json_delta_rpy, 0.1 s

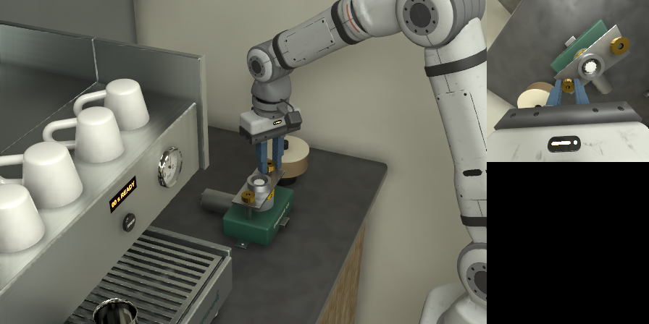R 515 -203 102, 0 0 -100, 60 80 0, 23. Base. Camera 121 906 864, 32 -78 -54, -93 -37 0

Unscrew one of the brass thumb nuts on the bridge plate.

{"arm": {"rotation": {"roll": 0.0, "pitch": 0.0, "yaw": -3.0}, "grip": 0.31}}
